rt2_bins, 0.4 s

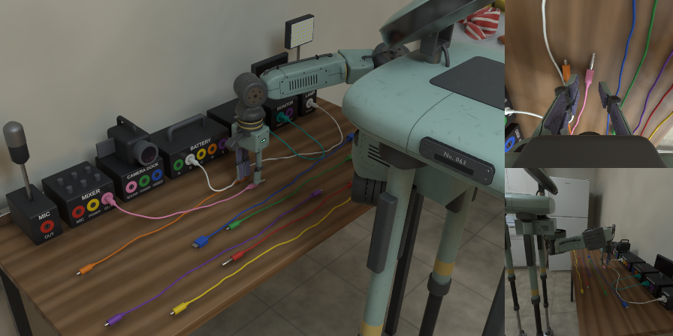R 592 42 48, 0 0 -100, -99 -13 0, 34. Base. Camera -337 893 905, 61 -57 -55, -68 -74 0

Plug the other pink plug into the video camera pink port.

0 129 129 124 128 129 98 183 128 128 128
